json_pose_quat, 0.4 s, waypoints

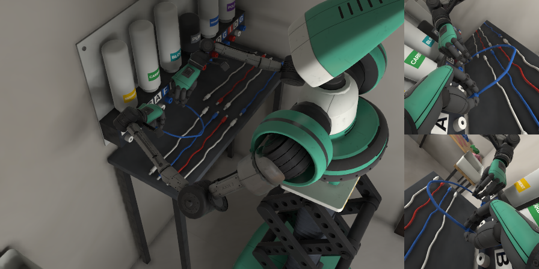R 546 -32 138, 14 19 -97, 4 98 20, 6, tips 15 35 125, 24 55 126, 6 57 126, -10 43 56, -22 42 51. L 547 122 139, 13 -20 -97, -6 98 -21, 7, tips 15 -36 124, 24 -57 125, 7 -59 126, -10 -41 61, -22 -40 55. Base. Camera -209 905 1241, 40 -55 -73, -83 -56 -3
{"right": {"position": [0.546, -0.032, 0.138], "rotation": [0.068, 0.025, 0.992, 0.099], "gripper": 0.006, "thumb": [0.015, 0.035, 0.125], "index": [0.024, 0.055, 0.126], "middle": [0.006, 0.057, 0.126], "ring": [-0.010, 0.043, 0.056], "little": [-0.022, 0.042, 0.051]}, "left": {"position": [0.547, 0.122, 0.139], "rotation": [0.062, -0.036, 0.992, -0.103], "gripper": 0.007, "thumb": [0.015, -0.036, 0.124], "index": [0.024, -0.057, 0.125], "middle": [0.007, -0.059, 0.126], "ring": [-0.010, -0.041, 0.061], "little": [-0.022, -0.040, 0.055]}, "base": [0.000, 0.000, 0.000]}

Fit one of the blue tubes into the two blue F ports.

{"right": {"position": [0.551, -0.026, 0.135], "rotation": [0.069, -0.010, 0.992, 0.105], "gripper": 0.000, "thumb": [0.017, 0.058, 0.116], "index": [0.021, 0.043, 0.121], "middle": [0.005, 0.045, 0.120], "ring": [-0.011, 0.043, 0.056]}, "left": {"position": [0.551, 0.116, 0.135], "rotation": [0.062, -0.001, 0.993, -0.105], "gripper": 0.000, "thumb": [0.015, -0.044, 0.122], "index": [0.023, -0.054, 0.124], "middle": [0.006, -0.055, 0.124], "little": [-0.021, -0.040, 0.056]}}
